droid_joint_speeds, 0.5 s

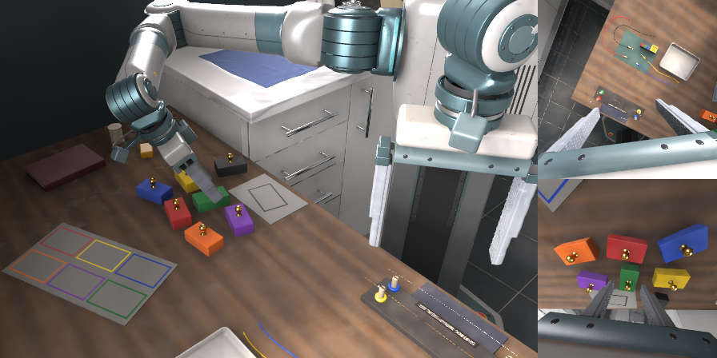R joints 101 110 -107 126 -71 98 -111, 211 -495 46, -30 37 -88, -78 -63 0, 60. L joints 143 -7 -132 93 -26 59 -121, 514 -93 246, 0 0 -100, 0 -100 0, 128. Torso joints 615. Camera 978 -185 643, -79 -19 -58, -23 97 -1

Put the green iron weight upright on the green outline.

[-0.04, -0.01, -0.06, -0.01, -0.05, -0.08, -0.03, 0.53, 0.00, 0.00, 0.00, 0.00, 0.00, 0.00, 0.00, 0.00, 0.000]
